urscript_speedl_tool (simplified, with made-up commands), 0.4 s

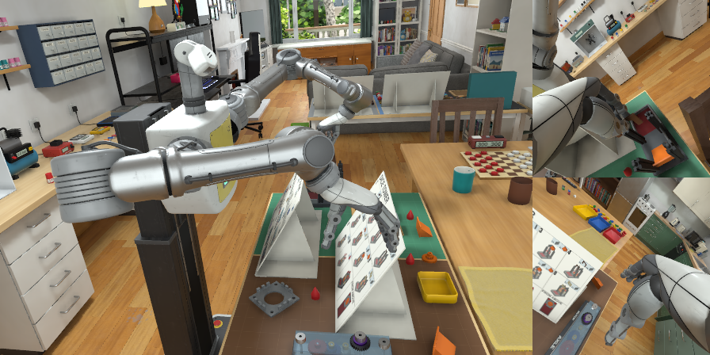R 143 438 652, 0 100 0, 100 0 -8, 104, tips 9 -10 133, 25 112 135, 6 113 135, -11 113 131. L 196 529 1443, -5 100 1, 98 5 -17, 0, tips 17 -43 134, 26 -58 135, 6 -58 135, -11 -47 60. Base. Camera 769, -3 40 91, 100 8 0

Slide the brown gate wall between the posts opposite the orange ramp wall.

right: speedl(in_tool([0.000, 0.001, 0.000, 0.00, 0.00, 0.00]), a=5)
right: rq_move(0)
right: set_thumb([0.000, 0.000, 0.000])
right: set_index([0.000, 0.000, 0.000])
right: set_middle([0.000, 0.000, 0.000])
right: set_ring([0.000, 0.000, 0.000])
left: speedl(in_tool([0.016, -0.055, 0.060, 0.00, 0.00, 0.00]), a=5)
left: rq_move(254)
left: set_thumb([0.000, 0.000, 0.000])
left: set_index([0.000, 0.000, 0.000])
left: set_middle([0.000, 0.000, 0.000])
left: set_ring([0.000, 0.000, 0.000])
set_base([0.000, 0.000, 0.000])
